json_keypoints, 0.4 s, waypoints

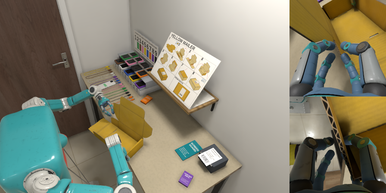R 413 -152 871, 18 2 -98, 74 -66 12, 23, tips 0 -18 123, 21 0 124, 0 18 123, -18 0 123. L 467 168 954, 19 -91 -37, -87 -33 37, 18, tips 0 16 123, 16 0 123, 0 -16 123, -18 0 123. Base. Camera 242 -761 1900, 35 67 -65, 89 -46 0
{"right": {"points": [391.6, -154.1, 989.1, 396.9, -137.5, 868.5, 429.1, -165.9, 873.7], "thumb": [0.0, -18.5, 123.1], "index": [20.8, 0.0, 123.9], "middle": [0.0, 18.2, 123.1], "ring": [-17.9, 0.0, 123.1]}, "left": {"points": [443.8, 276.7, 998.7, 450.4, 161.3, 961.1, 483.7, 174.2, 947.1], "thumb": [0.0, 16.0, 123.1], "index": [15.5, 0.0, 123.2], "middle": [0.0, -15.8, 122.6], "ring": [-17.6, 0.0, 123.2]}, "base": [0.0, 0.0, 0.000]}

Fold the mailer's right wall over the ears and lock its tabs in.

{"right": {"points": [391.0, -154.2, 988.1, 392.7, -134.9, 866.9, 431.1, -168.5, 873.0], "thumb": [0.0, -18.3, 123.1], "index": [-2.2, 0.0, 111.9], "middle": [0.0, 25.6, 125.3], "ring": [-18.9, 0.0, 124.4]}, "left": {"points": [430.1, 278.5, 1006.6, 443.7, 161.7, 976.4, 469.9, 176.5, 954.2], "thumb": [0.0, 14.5, 122.3], "index": [16.5, 0.0, 123.2], "middle": [0.0, -15.8, 123.6], "ring": [-15.6, 0.0, 123.2]}, "base": [0.1, 0.0, 0.000]}
